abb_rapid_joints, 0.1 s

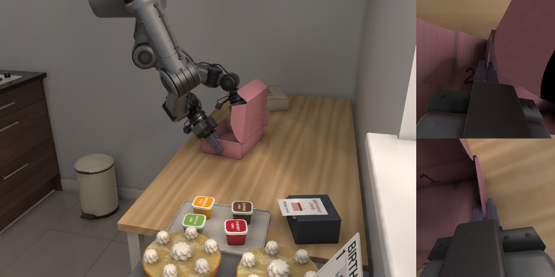R joints 25 -4 -119 64 48 -88 92, 270 44 32, 60 -27 -76, -41 -91 0, 9. L joints -17 -3 13 92 -27 -52 -14, 381 242 34, 38 -18 -91, -43 -91 0, 5. Torso joints 694. Base. Camera 323 -1294 648, -7 92 -39, 100 6 -2
T_ROB_R: MoveAbsJ [24.6,-4.5,-119.5,64.3,48.1,-87.6,91.7], vmax, fine, tool0;
T_ROB_R: g_MoveTo 9.3;
T_ROB_L: MoveAbsJ [-17.0,-3.3,13.3,92.4,-26.8,-51.9,-14.1], vmax, fine, tool0;
T_ROB_L: g_MoveTo 5.0;
Set_torso [694.4];
Set_base [0.0,0.0,0.0];

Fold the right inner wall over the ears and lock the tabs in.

T_ROB_R: MoveAbsJ [23.4,-5.5,-119.6,61.3,48.0,-86.5,92.9], vmax, fine, tool0;
T_ROB_R: g_MoveTo 8.7;
T_ROB_L: MoveAbsJ [-17.1,-3.3,13.4,92.5,-26.9,-52.0,-14.1], vmax, fine, tool0;
T_ROB_L: g_MoveTo 0.0;
Set_base [-0.1,-0.2,0.0];
